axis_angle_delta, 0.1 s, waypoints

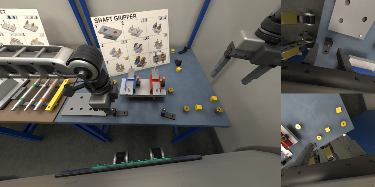R 309 -319 206, 1 0 -100, -44 -90 0, 82. L 307 93 82, 0 -1 -100, 100 -7 0, 48. Base. Head -6 54. Camera 112 -7 427, 58 -6 -81, -10 -100 0

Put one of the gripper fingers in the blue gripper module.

right position: 0.0 0.0 0.0; rotation: 0.02 0.13 0.99 0.6
left position: 0.0 0.1 -0.9; rotation: 1.00 -0.01 -0.03 0.1
base: 0.0 0.0 0.0
head: 0.0 -0.2
